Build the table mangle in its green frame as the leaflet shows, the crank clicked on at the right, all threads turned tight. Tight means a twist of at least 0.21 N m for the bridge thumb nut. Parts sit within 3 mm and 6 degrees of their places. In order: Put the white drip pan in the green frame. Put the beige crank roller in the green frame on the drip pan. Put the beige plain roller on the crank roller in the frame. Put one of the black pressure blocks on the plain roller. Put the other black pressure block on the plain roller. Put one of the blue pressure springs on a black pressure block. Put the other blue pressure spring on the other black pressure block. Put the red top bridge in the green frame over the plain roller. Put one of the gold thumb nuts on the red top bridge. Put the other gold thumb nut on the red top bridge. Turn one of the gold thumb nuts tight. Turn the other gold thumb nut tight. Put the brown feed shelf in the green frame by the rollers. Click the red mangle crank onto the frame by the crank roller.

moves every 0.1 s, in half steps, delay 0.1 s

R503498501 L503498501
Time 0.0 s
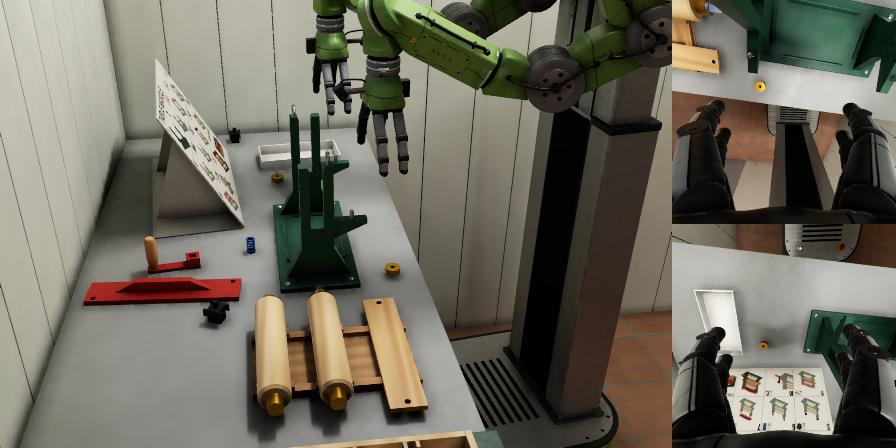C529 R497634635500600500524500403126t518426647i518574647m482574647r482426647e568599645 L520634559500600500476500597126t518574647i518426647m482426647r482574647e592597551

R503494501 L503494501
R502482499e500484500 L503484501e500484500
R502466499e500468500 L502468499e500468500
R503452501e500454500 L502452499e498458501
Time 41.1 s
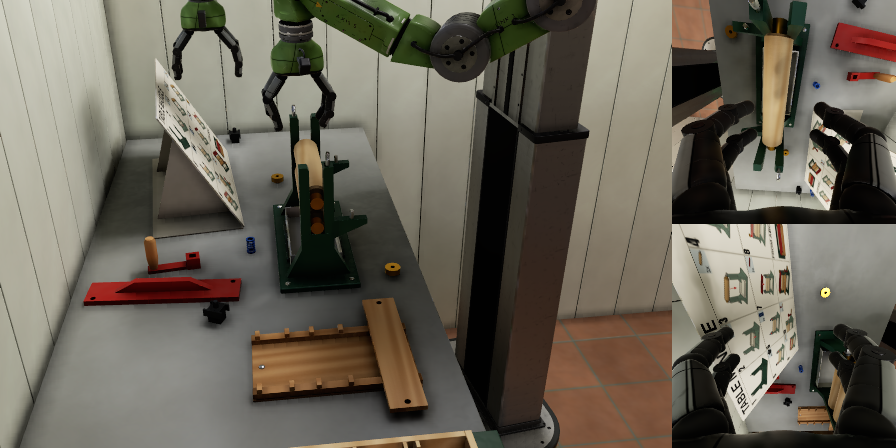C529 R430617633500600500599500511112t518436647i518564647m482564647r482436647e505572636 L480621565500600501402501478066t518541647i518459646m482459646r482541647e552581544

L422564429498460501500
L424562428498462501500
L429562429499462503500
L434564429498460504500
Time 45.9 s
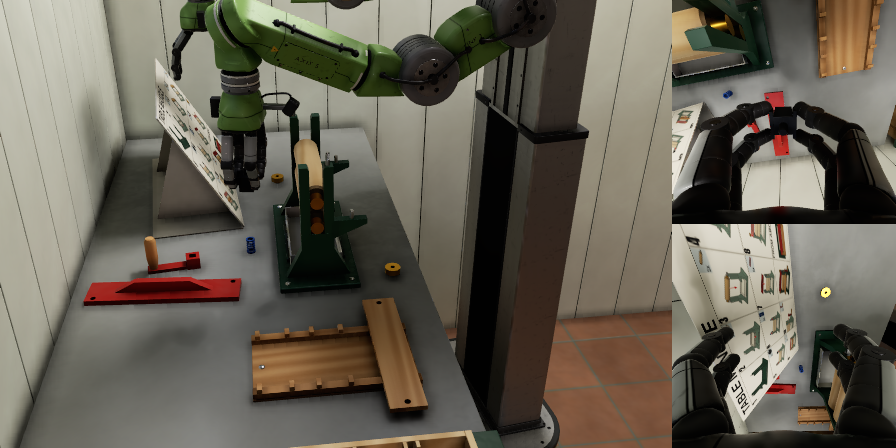C529 R430617633500600500599500511112t518436647i518564647m482564647r482436647e505572636 L463625522498600499493499400024t519518646i518479646m482480646r482520646e535588536

L577446559502484496500
Re497502499 L593474561501484497500e590466520
L597492556501484497500e596482515
L584502543502486499500e578498509
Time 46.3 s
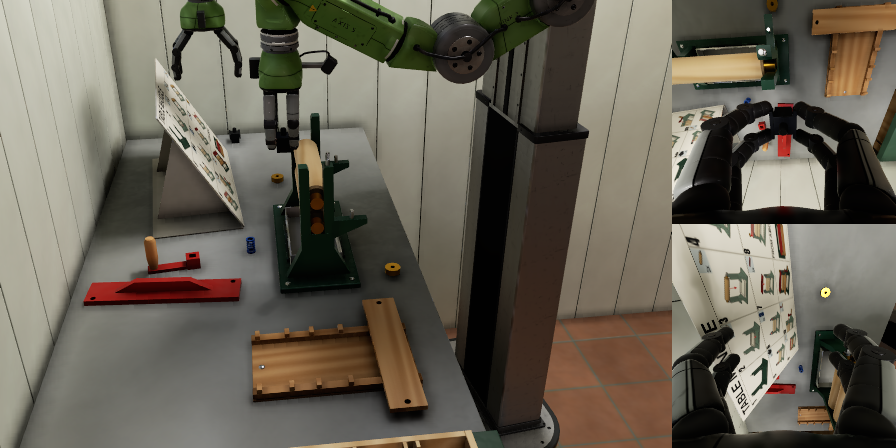C529 R430617633500600500599500511112t518436647i518564647m482564647r482436647e505572636 L480615534499600499505499400024t519518646i518479646m482480646r482520646e550580540

L561506531501490497500e554504502
L533504517502494496500e527498501
L511502505
hold
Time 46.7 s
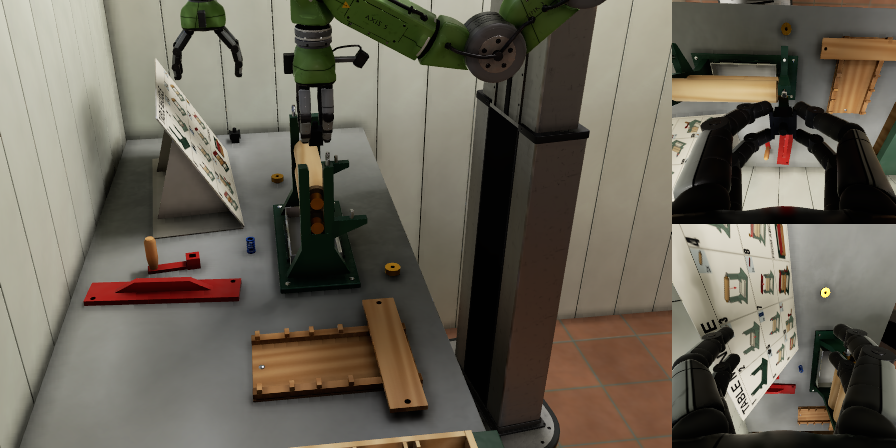C529 R430617633500600500599500511112t518436647i518564647m482564647r482436647e505572636 L490615540499600500511500401024t519518646i518479646m482480646r482520646e562580541

L503500501
hold
hold
hold
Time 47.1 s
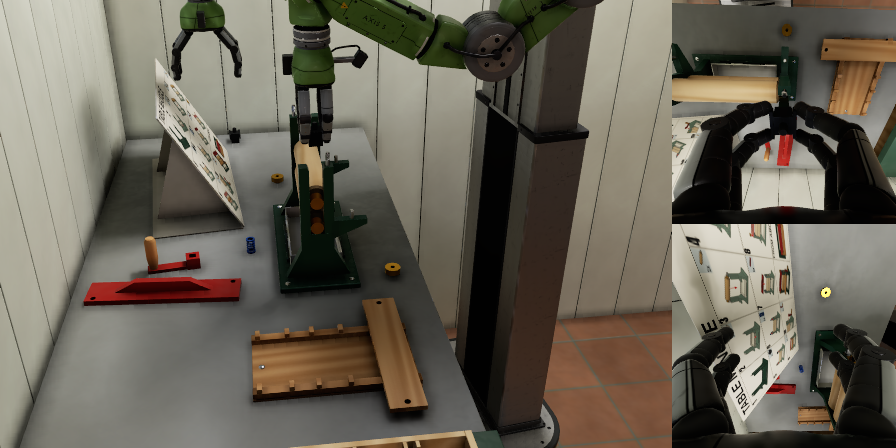C529 R430617633500600500599500511112t518436647i518564647m482564647r482436647e505572636 L490616540500600500511500401024t519518646i518479646m482480646r482520646e562580541

L504500499
hold
hold
hold
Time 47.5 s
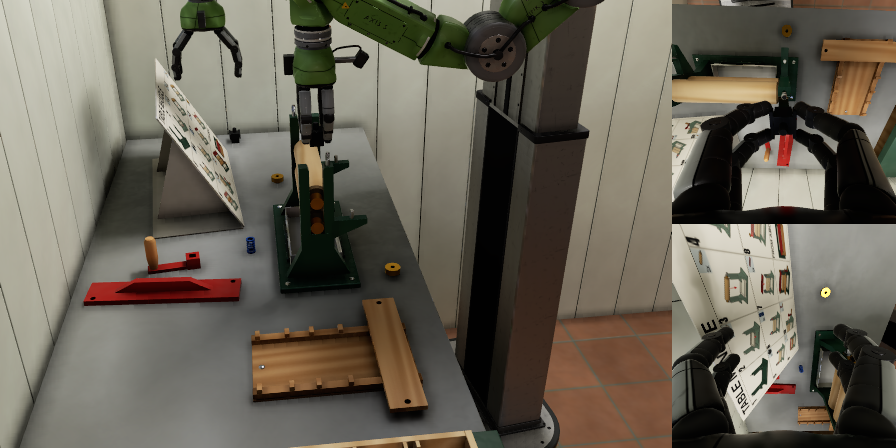C529 R430617633500600500599500511112t518436647i518564647m482564647r482436647e505572636 L490616540500600500511500401024t519518646i518479646m482480646r482520646e563580541

hold
L501520502498502501500
L500540500497504499500
L500544500e504522499
L500536500e507512500
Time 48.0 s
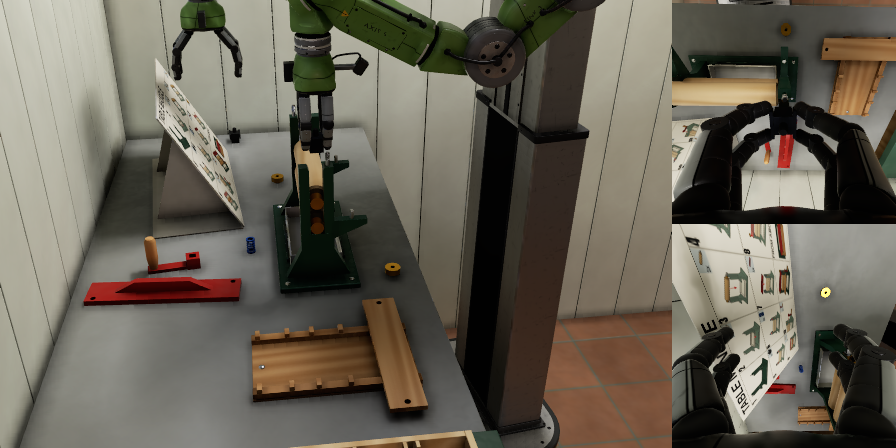C529 R430617633500600500599500511112t518436647i518564647m482564647r482436647e505572636 L490620540500600499510499400024t519518646i518479646m482480646r482520646e563583541

Re498500501 L503528501e507516500
L503522501
L502518499
L502518499
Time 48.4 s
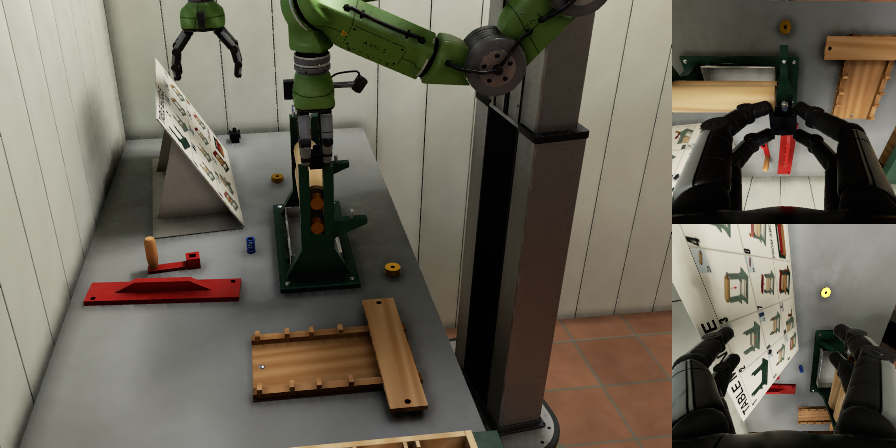C529 R430617633500600500599500511112t518436647i518564647m482564647r482436647e505572636 L490627540500600499509499400024t519518646i518479646m482480646r482520646e563587541

L504522499
L503526501
L503538501
L503546501
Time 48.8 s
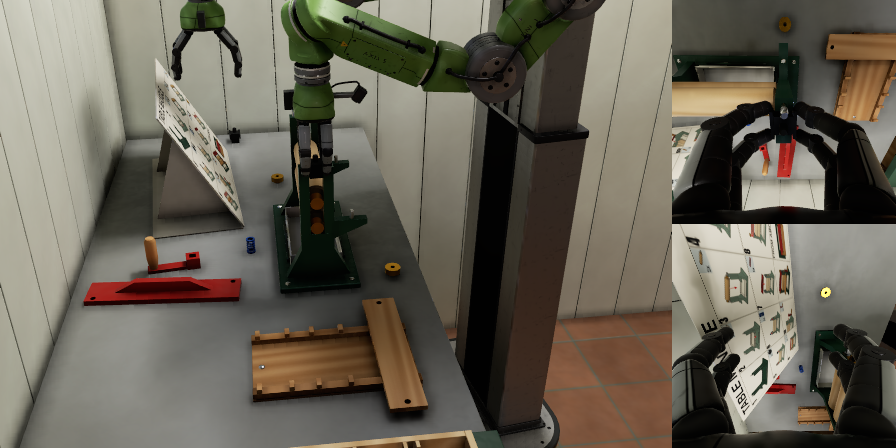C529 R430617633500600500599500511112t518436647i518564647m482564647r482436647e505572636 L490632540500600499510499400024t519518646i518479646m482481646r482520646e564589541

L503538501
L504524502
L504512502
hold
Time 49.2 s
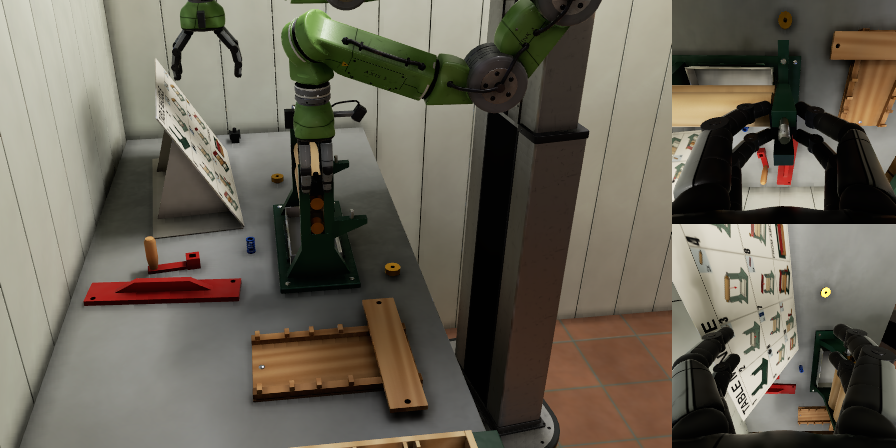C529 R430617633500600500599500511112t518436647i518564647m482564647r482436647e505572636 L490639540500600499510499400024t519518646i518479646m482481646r482520646e565593541

hold
hold
Lt500493498i500511497m500511497r500488497
Lt501500500i500501500m500501500r500499500
L503500501t500501500i500499500m500499500r500501500
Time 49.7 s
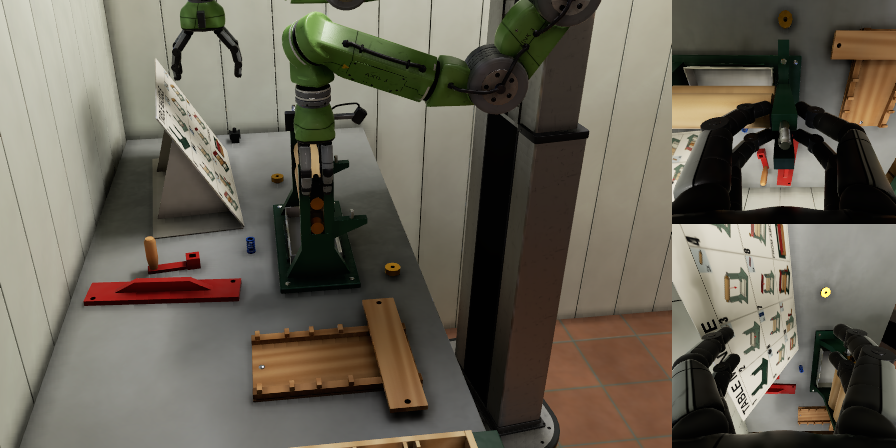C529 R430617633500600500599500511112t518436647i518564647m482564647r482436647e505572636 L490640540500600499509499400025t519519646i518479646m482480646r482520646e565594541

Lt500501500i500498500m500499500r500501500
Lt500501500i500498500m500498500r500501500
Lt500502500i500497500m500497500r500502500
Lt500508500i500494500m500493500r500507500
Li500496500
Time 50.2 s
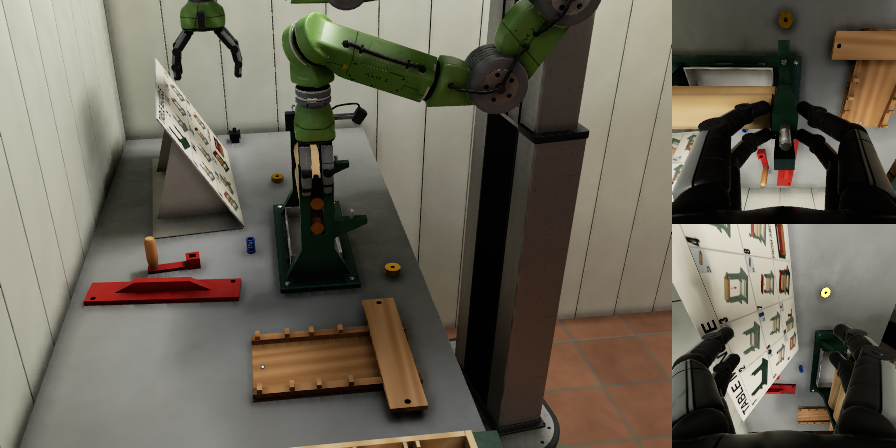C529 R430617633500600500599500511112t518436647i518564647m482564647r482436647e505572636 L490640540500600499510499400030t519522646i518476646m482477646r482523647e565594541

Lr500504500
Li500499500
L503488501
L503468501
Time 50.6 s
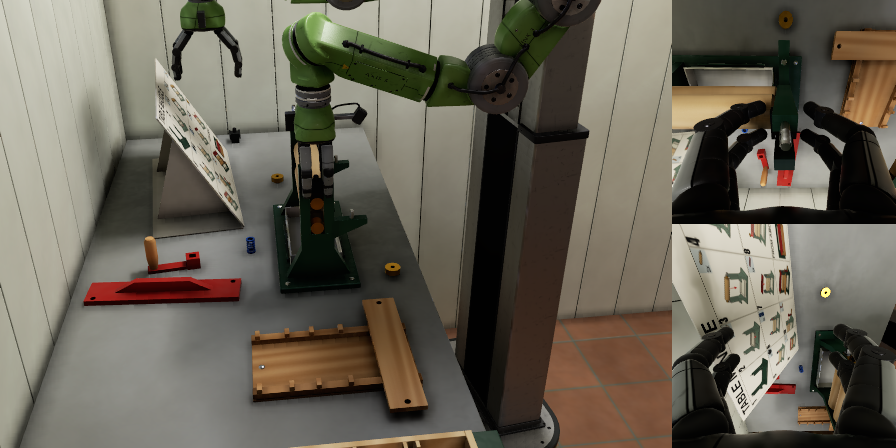C529 R430617633500600500599500511112t518436647i518564647m482564647r482436647e505572636 L490640540500600499510499400041t519529646i518472646m482472646r482529647e565594541

L502442499
L502420499
L497410495
L486414483
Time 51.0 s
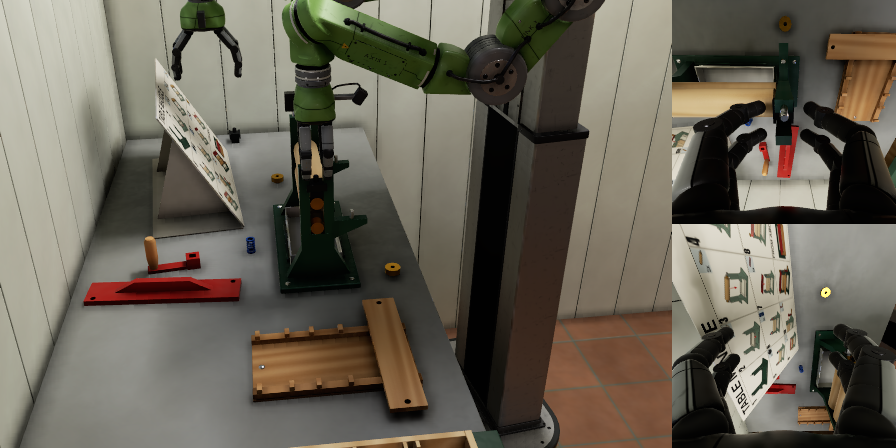C529 R430617633500600500599500511112t518436647i518564647m482564647r482436647e505572636 L490629540500600499510499400042t519529646i518471646m482471646r482529647e564588541

L470436462
L454470444
L449492440
L459500448
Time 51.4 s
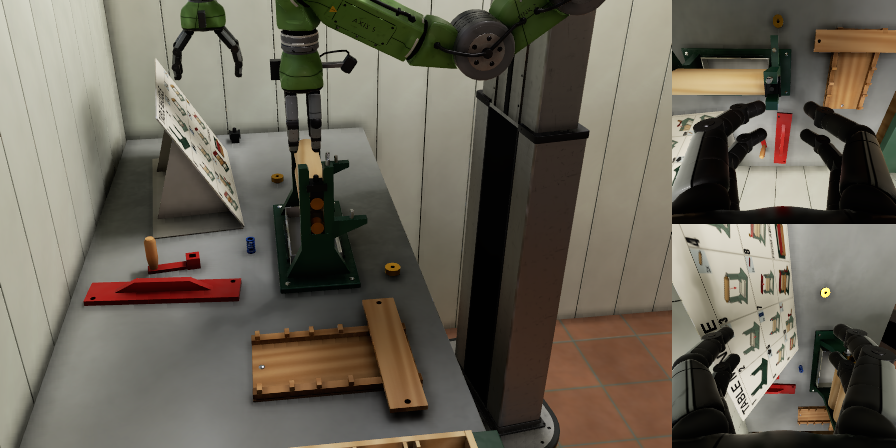C529 R430617633500600500599500511112t518436647i518564647m482564647r482436647e505572636 L484616533500600499510499400042t519529646i518471646m482471646r482529647e556579541

L476500468
L491500487
hold
hold
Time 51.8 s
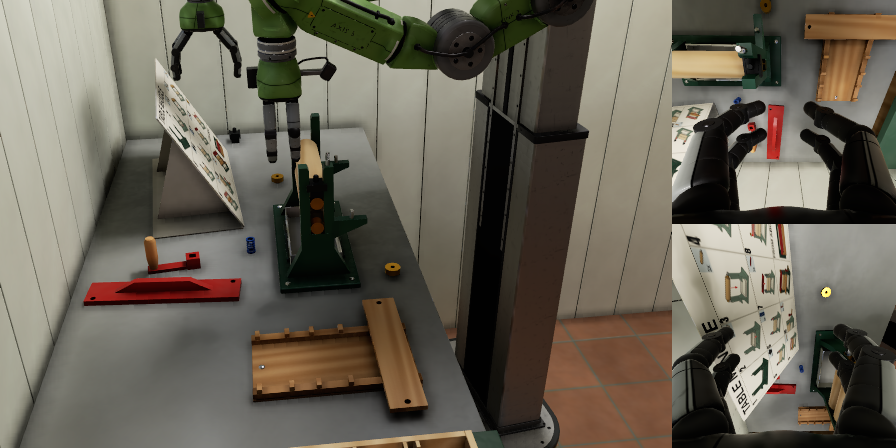C529 R430617633500600500599500511112t518436647i518564647m482564647r482436647e505572636 L477616525501600499510499400042t519529646i518471646m482471646r482529647e549578539

hold
hold
hold
L499500498
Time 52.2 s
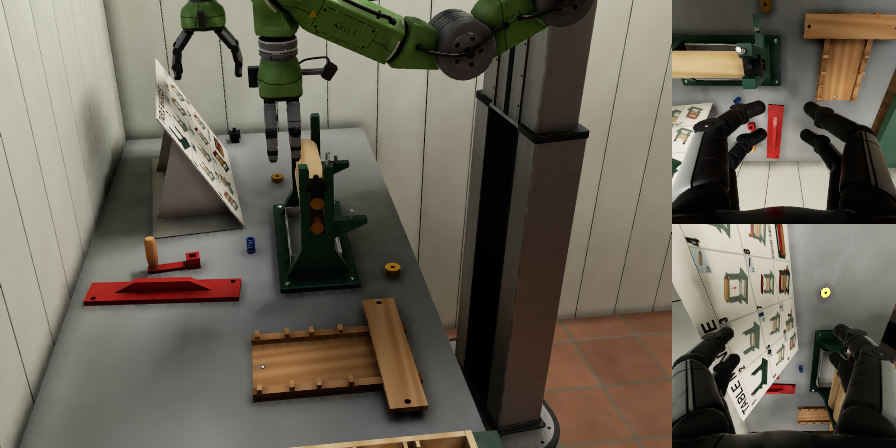C529 R430617633500600500599500511112t518436647i518564647m482564647r482436647e505572636 L477616525500600499510499400042t519529646i518471646m482471646r482529647e549579539

hold
hold
hold
B501497500
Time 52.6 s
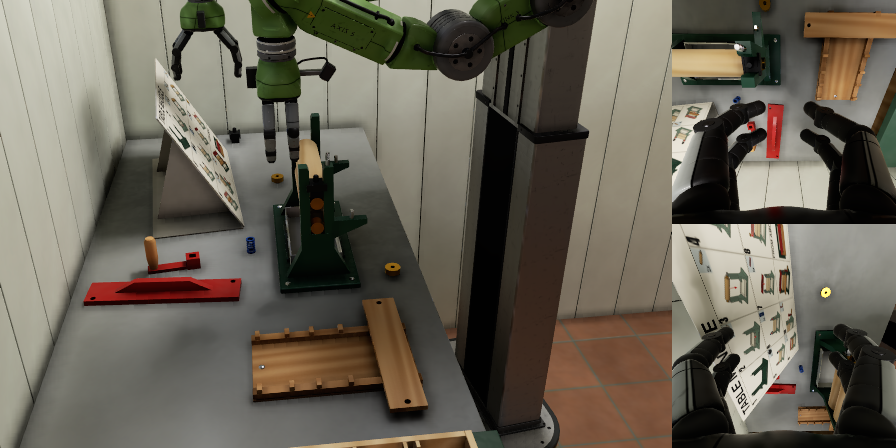C529 R430617633500600500599500511112t518436647i518564647m482564647r482436647e505572636 L477616525500600499510499400042t519529646i518471646m482471646r482528647e549579539

B506487500
L499500503 B512473500
B517461500
B519455500
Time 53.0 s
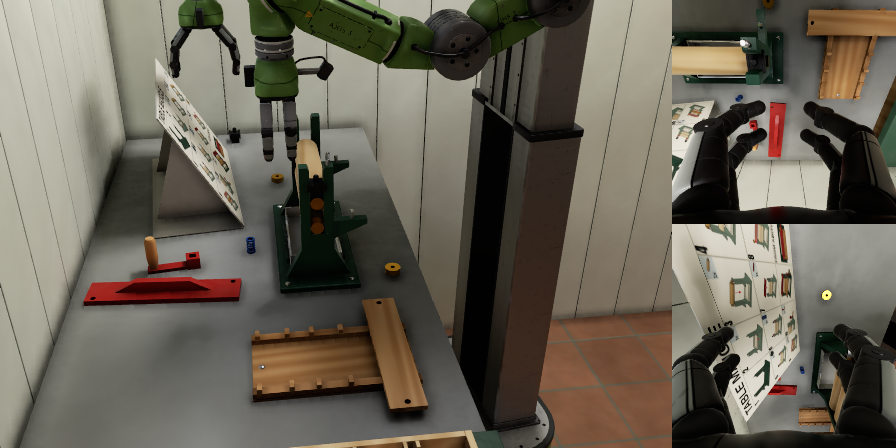C529 R428616636500600501599500511112t518436647i518564647m482564647r482436647e501572641 L475616528500600500510500400042t519529646i518471646m482471646r482529647e545579544

B519456500
B515465499
B509479499
hold
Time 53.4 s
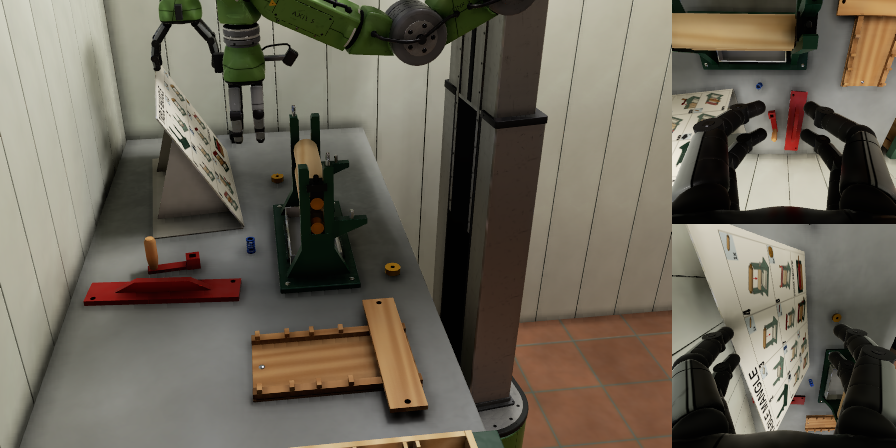C529 R413618655501600499599499511112t518436647i518564647m482564647r482436647e490572656 L460616547501600498509498400042t519529646i518471646m482471646r482528647e533579559

hold
hold
hold
hold
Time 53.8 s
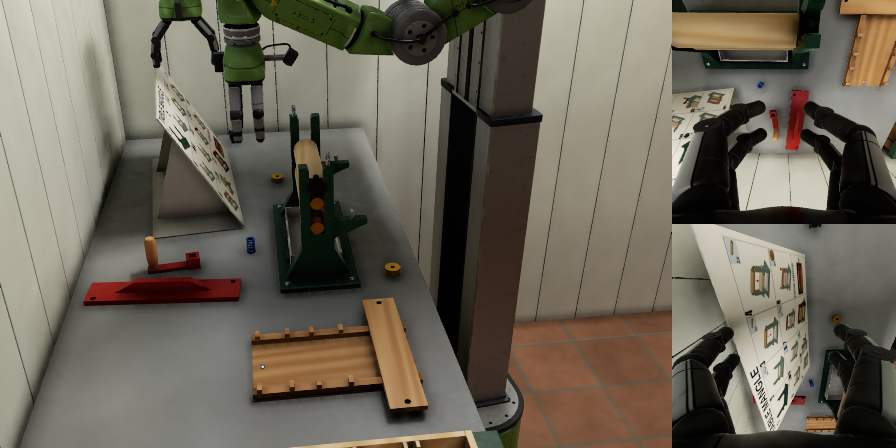C529 R415616653500600501599500511112t518436647i518564647m482564647r482436647e489572657 L462616545500600499510499400042t519529646i518471646m482471646r482529647e533579560

hold
hold
hold
hold
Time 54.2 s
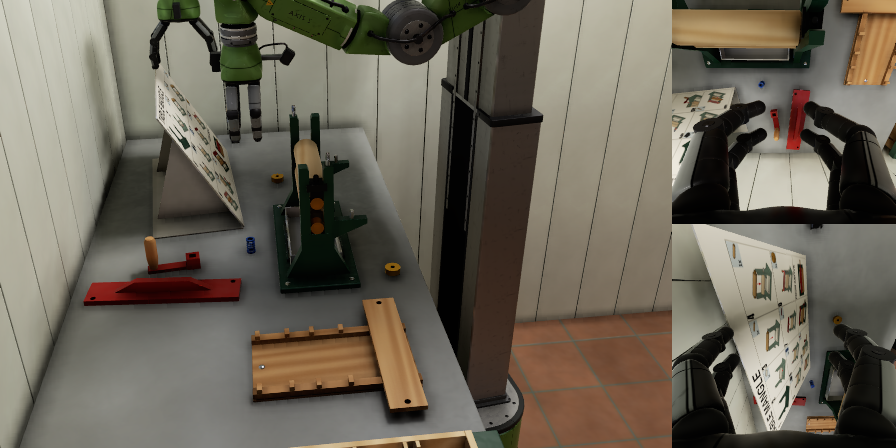C529 R413617656500600500599500511112t518436647i518564647m482564647r482436647e489572658 L460616548501600499509499400042t519529646i518471646m482471646r482528647e532579561

hold
R497496521501520502500t500503500i500499500m500499500r500501500
R489496553499542503500t500508500i500493500m500493500r500507500
R484494580498564504500t500512500i500489500m500489500r500511500
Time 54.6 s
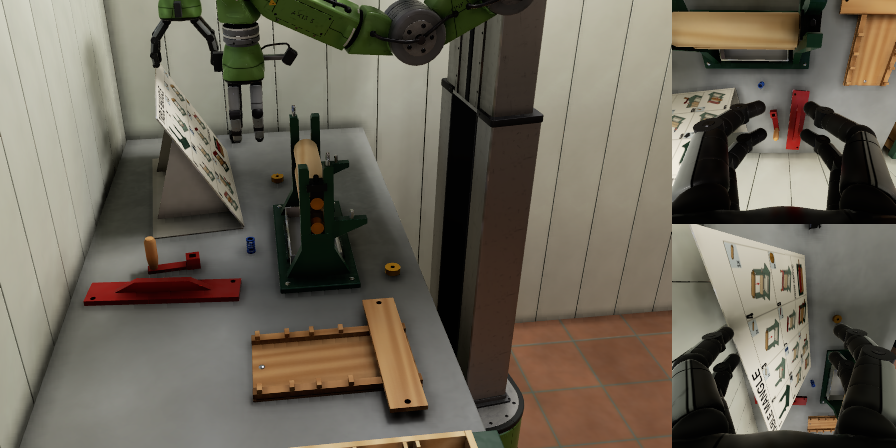C529 R414616656500600501600500506111t518436647i518564647m482563647r482436647e489573658 L461616546500600499509499400042t519529646i518471646m482471646r482529647e532579560

R484494595499578506500t500510500i500489500m500489500r500511500
R484494599500586507500t500506500i500489500m500489500r500511500
R490500593500590507500t500504500i500489500m500489500r500511500
R501520578500590507500t500504500i500489500m500489500r500511500
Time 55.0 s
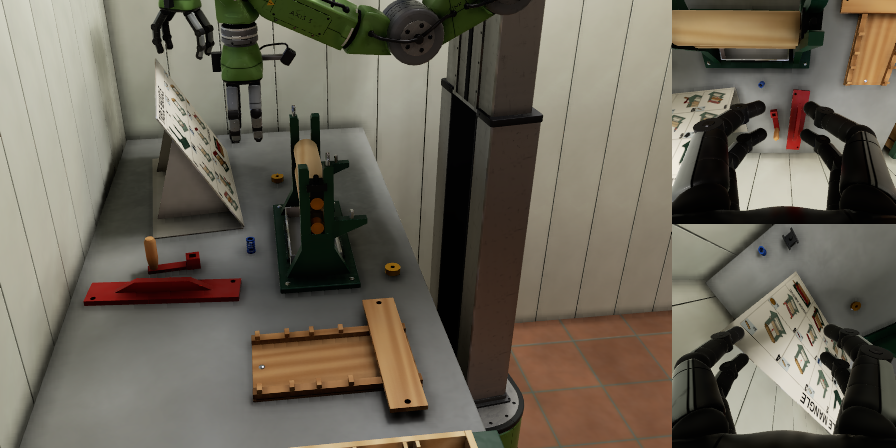C529 R409616675496600500588503453087t518449647i518551647m482551647r482448647e485575664 L460616547500600499509499400042t519529646i518471646m482471646r482528647e532579560

R513542563500588507500t500506500i500489500m500489500r500511500
R525564548502588506500t500508500i500488500m500488500r500511500
R534580540501590504500t500509500i500489500m500489500r500511500
R538588535499590506500t500508500i500495500m500495500r500505500
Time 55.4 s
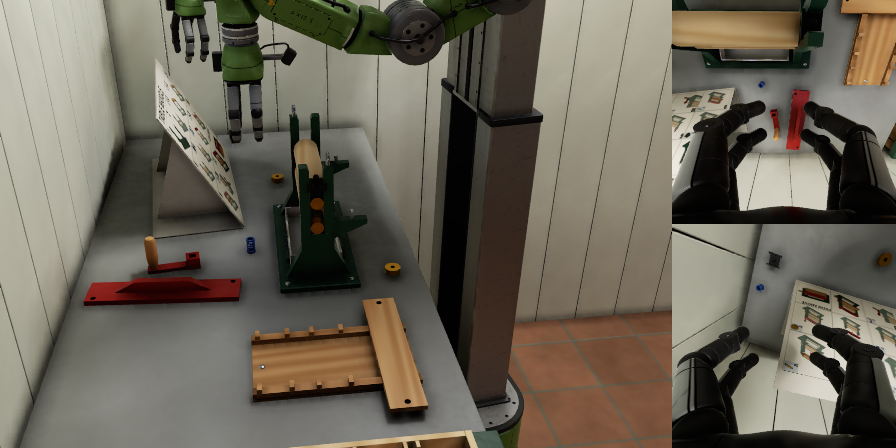C529 R411624690493600503540506409067t518455647i518538647m482538647r482462647e487584668 L460616547500600499509499400042t519529646i518471646m482471646r482529647e532579560

R538590535500590507500t500511500i500496500m500496500r500505500
R536588533500588507500t500503500i500494499m500494499r500506499
R538588532500588507500t500508498i500485496m500485496r500516496
R538588532500590507500t500503500i500500499m500501500r500500499
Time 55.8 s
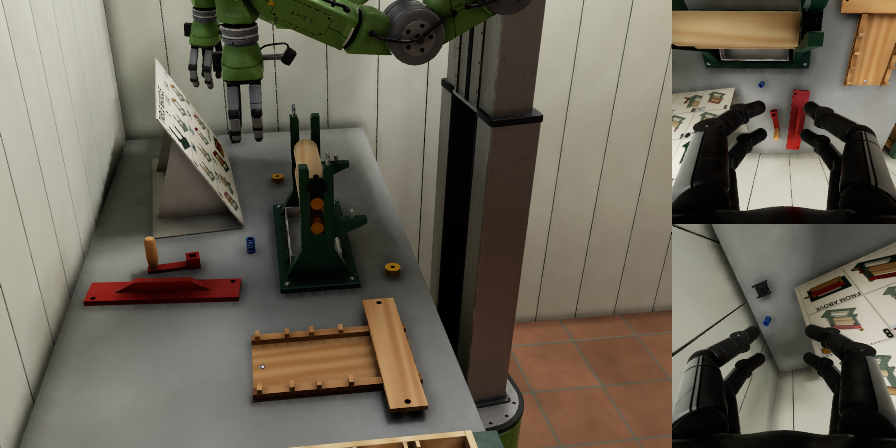C529 R419646698493599508468505406047t518466647i518529646m482529646r482471647e497598668 L460616547500600499509499400042t519529646i518471646m482471646r482528647e532579560

R538588535500590507500i500504501m500505501r500496501
R536586533500588507500
R534582533500584507500
R529566526501570504500m500501500
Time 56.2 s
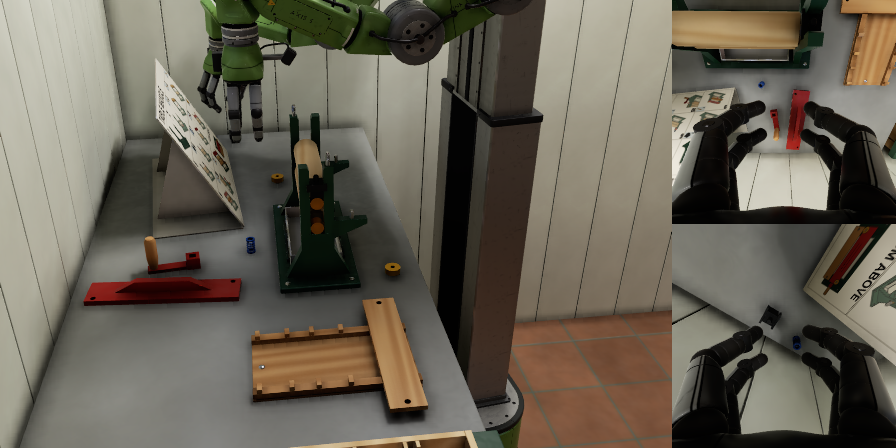C529 R426663705495599511421503438044t518469647i518529646m482530647r482471647e500602668 L460616547500600499509499400042t519529646i518471646m482471646r482529647e532579560

R522548519501552504500i500501500
R511524509502528503500
R507508503
R504498499500500500500
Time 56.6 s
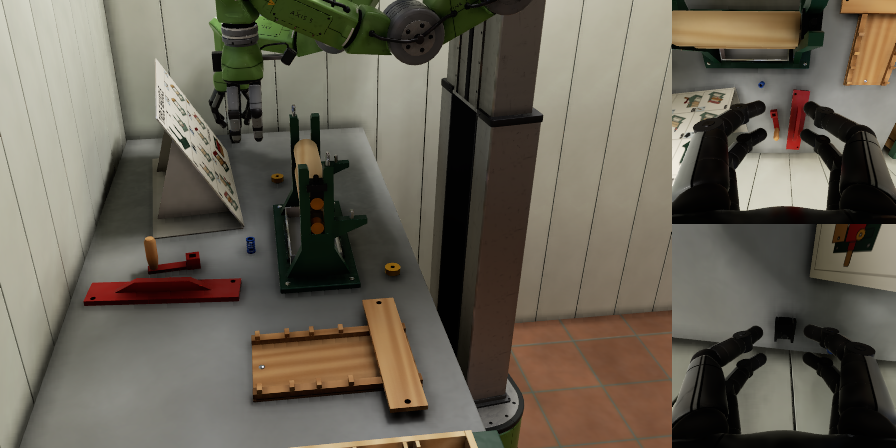C529 R430674710497599513404500473045t518469647i518530647m482531647r482470647e502604668 L460616547500600499509499400042t519529646i518471646m482471646r482528647e532579560

R503498498
R502500499500502500500
R500514500500508500500
R499528498501514502500
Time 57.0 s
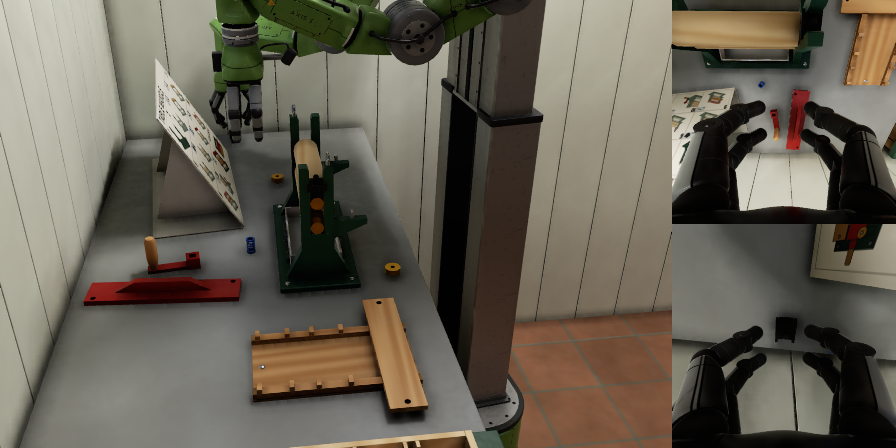C529 R431674710497599513403500474045t518469647i518530647m482531647r482470647e502604668 L460616547500600499509499400042t519529646i518471646m482471646r482529647e532579560

R499534498501512502500
R499534498500508500500
R500528500
R504522499
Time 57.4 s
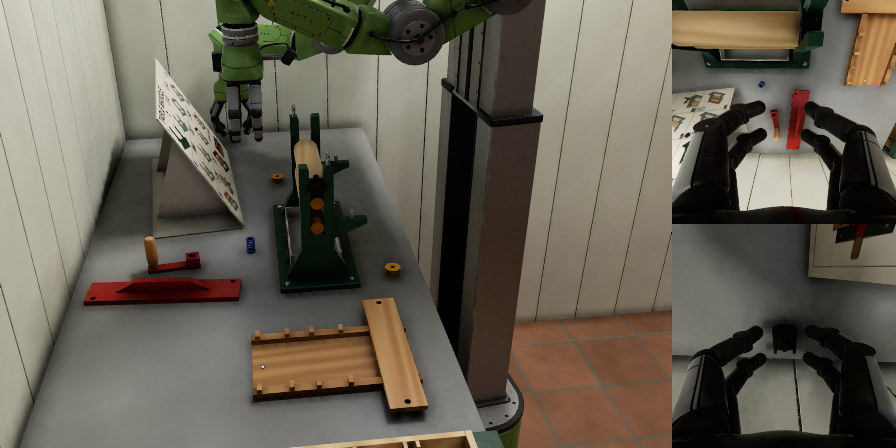C529 R430682709498599514402501483045t518469647i518530647m482531647r482470647e500605669 L460616547500600499509499400042t519529646i518471646m482471646r482528647e532579560

R502510499
R502502499
hold
hold
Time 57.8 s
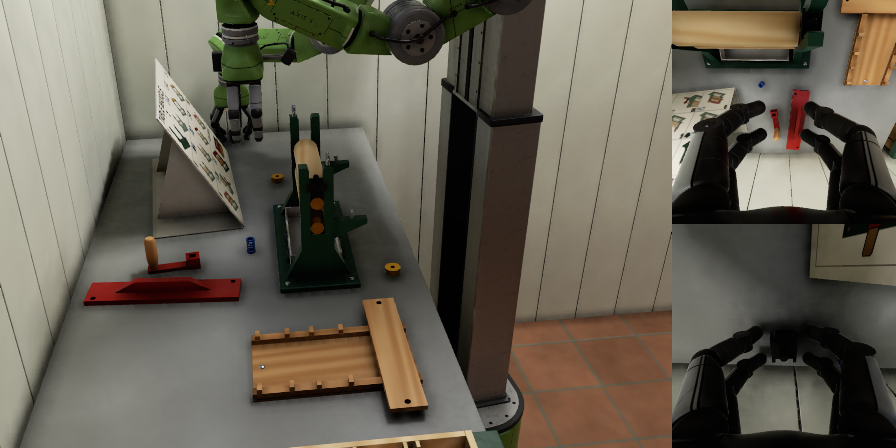C529 R430684709498599514402500482045t518469647i518530647m482531647r482470647e499605669 L460616547500600499509499400042t519529646i518471646m482471646r482528647e532579560

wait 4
R503498498
hold
hold
hold
Rt500506500i500494500m500494500r500506500
Rt500511500i500489500m500489500r500511500
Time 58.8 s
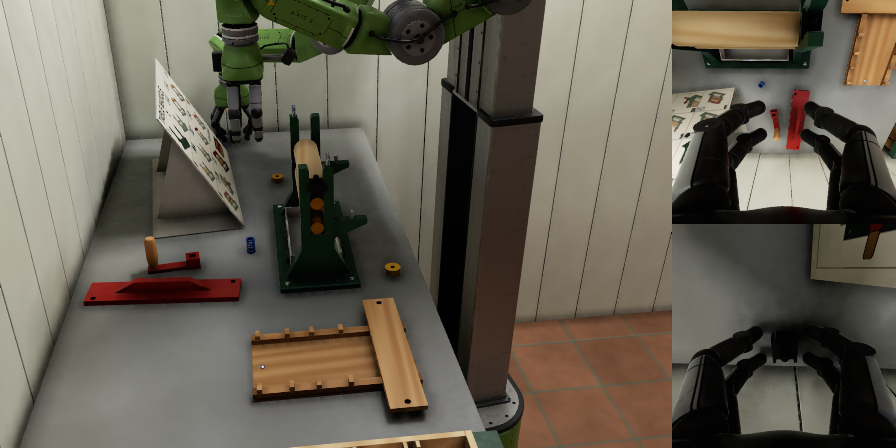C529 R430684709498599514402500482045t518470647i518530647m482530647r482470647e500605669 L460616547500600499509499400042t519529646i518471646m482471646r482528647e532579560

Rt500503499i500495499m500495499r500505499
Rt500508498i500487497m500487497r500513497
Rt500504500i500497500m500497500r500503500
Rt500504500i500495499m500495499r500506499
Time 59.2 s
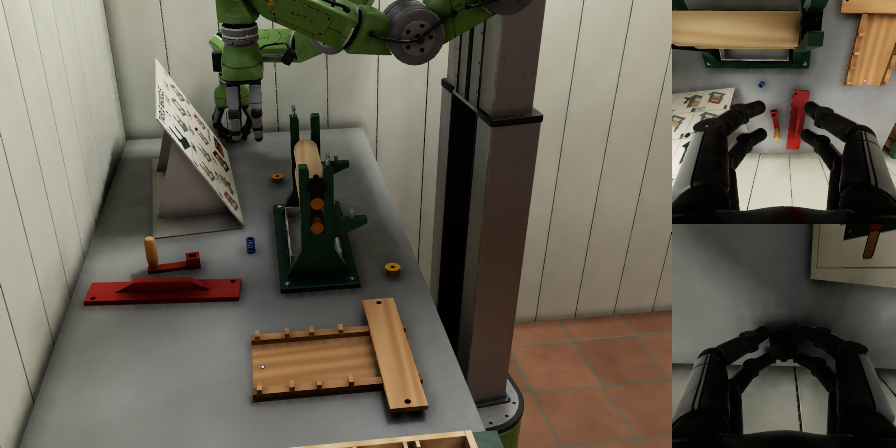C529 R430684709498599514402500482026t518478646i518520646m482521646r482479646e500605669 L460616547500600499509499400042t519529646i518471646m482471646r482529647e532579560

Rt500508497i500487496m500486495r500514495
Rt500514494i500478491m500477491r500523490
R501484497
R499454496t500510496i500484493m500482493r500518493
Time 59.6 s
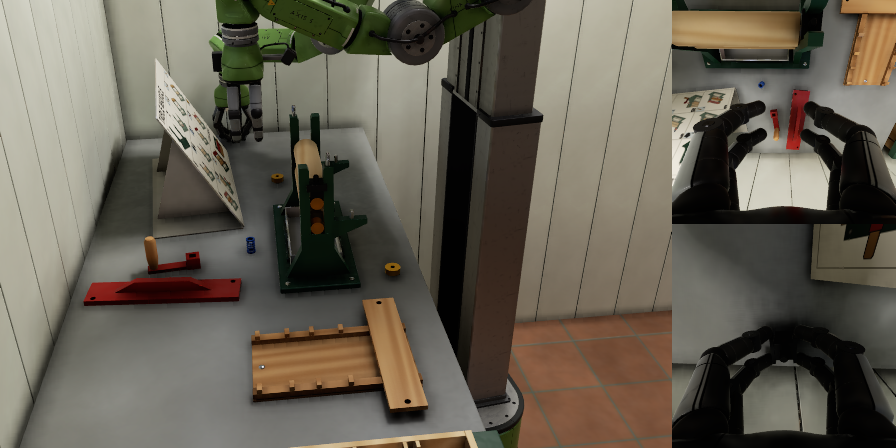C529 R430684709498599514402500482020t519482645i518517645m482520646r482480646e500605669 L460616547500600499509499400042t519529646i518471646m482471646r482529647e532579560

R495430477t500501500i500494498m500487496r500515495
R488416446i500494498m500487495r500519493
R484414424500500500500t500500501i500492497m500485494r500522492
R488444446t500502499i500491496m500484494r500523492
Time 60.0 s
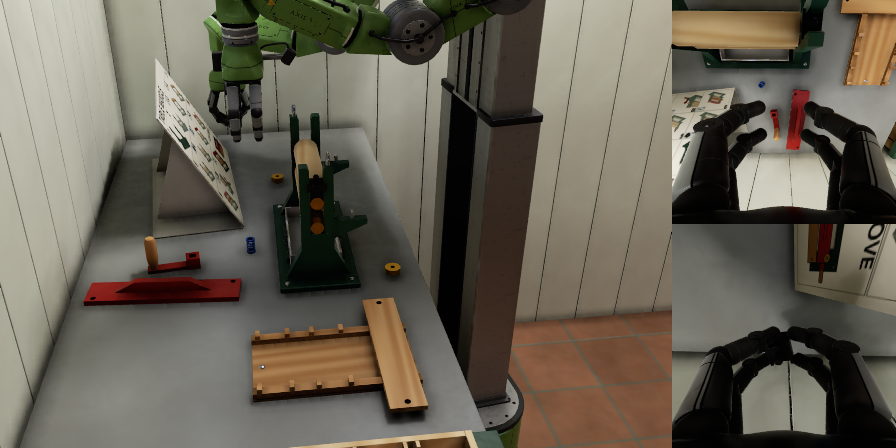C529 R428669702497599514402500482007t519489643i518511643m482518645r482477646e502604667 L460616547500600499509499400042t519529646i518471646m482471646r482529647e532579560

R496480479t500490504i500509504m500503502r500503500
Rt500491504i500510504m500502502r500505500
Ri500511504m500502502
R503500501500500500500i500504501r500506499
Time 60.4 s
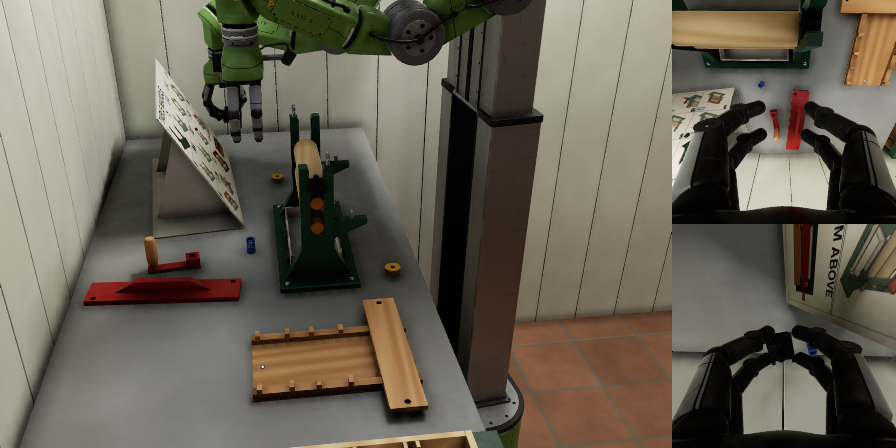C529 R427665697498599514402500482022t519481646i518520647m482521647r482478647e502604665 L460616547500600499509499400042t519529646i518471646m482471646r482528647e532579560

Rt500499501i500500501m500498500
Ri500498499m500497499r500505499
Rm500496499r500505499
Rm500495499r500505499
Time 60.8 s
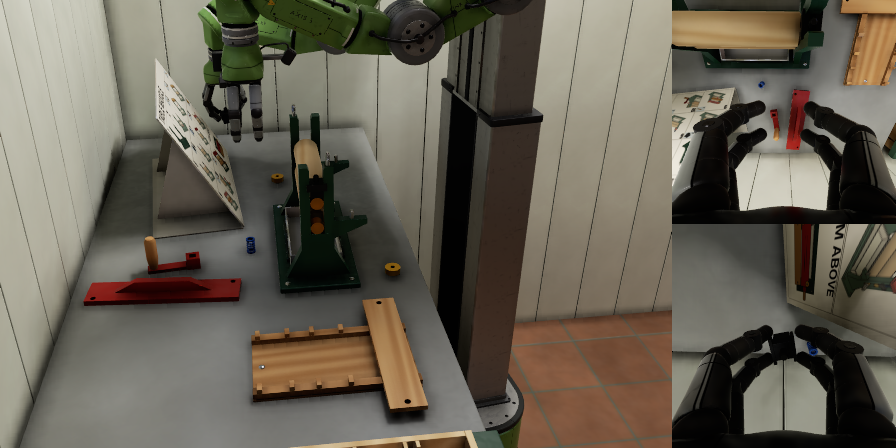C529 R427665697498599514402500482023t519480647i518520647m482523648r482480647e502604665 L460616547500600499509499400042t519529646i518471646m482471646r482529647e532579560

Rt500501499
R503500501m500494498r500506498
R512508504497500502500m500493498
R523516506494500502500
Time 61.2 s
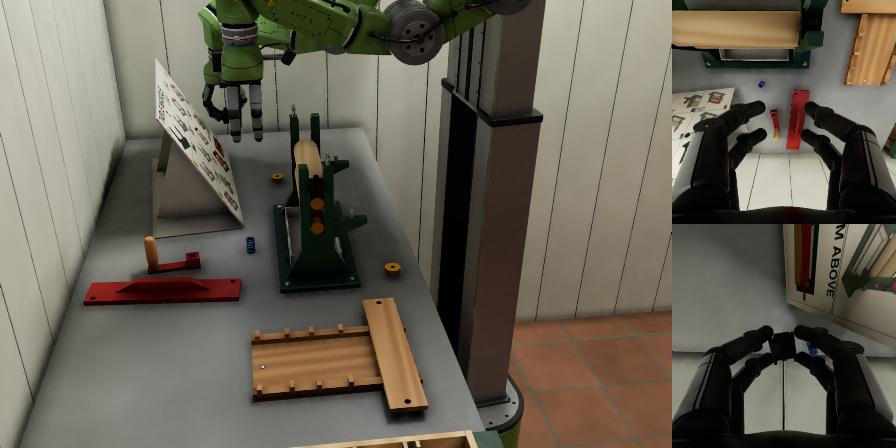C529 R427665697497599514402500482022t519481646i518519646m482522648r482480647e502604665 L460616547500600499509499400042t519529646i518471646m482471646r482529647e532579560

R530522509491500501500m500492497
R532526508491500501500r500506498
R533526510492500503500m500491497
R531526511492500503500t500500501r500507498
